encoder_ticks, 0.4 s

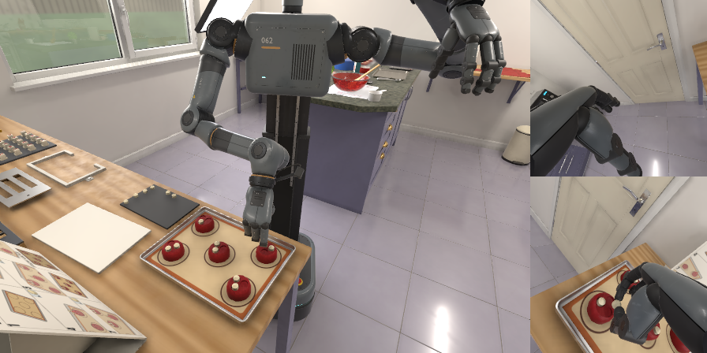R joints 28 19 -54 93 0 -77 68, 567 -12 57, 0 1 -100, 100 -8 0, 2, tips 16 32 107, 25 56 108, 6 45 64, -13 42 56. L joints 1 80 33 137 77 -99 53, 440 358 445, 0 -2 -100, -97 -24 0, 96, tips 17 13 122, 29 -106 123, 6 -107 125, -18 -107 121. Torso joints 802. Base. Camera 1081 56 572, -84 -11 -53, -14 99 2
2370,2267,1428,3105,2050,1175,2822,2,16,32,107,25,56,108,6,45,64,-13,42,56,2058,2961,2424,3612,2922,918,2651,96,17,13,122,29,-106,123,6,-107,125,-18,-107,121,802,0,0,2048

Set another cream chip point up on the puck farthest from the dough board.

2368,2268,1428,3104,2047,1180,2825,0,18,37,105,24,50,105,6,45,64,-13,42,56,2058,2961,2424,3612,2922,918,2651,96,17,13,122,29,-106,123,6,-107,125,-18,-107,121,803,0,0,2048
